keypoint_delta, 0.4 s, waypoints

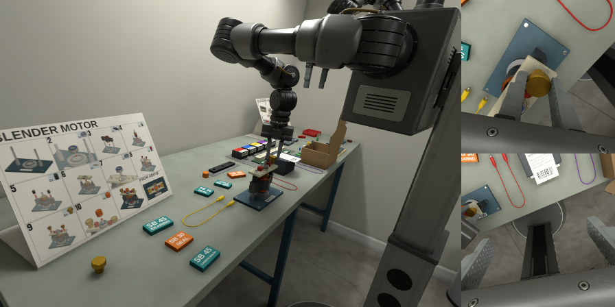R 343 32 1051, 0 100 0, 73 0 69, 110. L 194 298 891, 0 100 0, 97 0 -25, 27. Base. Camera 447, 4 32 95, 99 -11 0

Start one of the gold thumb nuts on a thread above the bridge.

R500500500 L500500500462500493537500507 B500500500
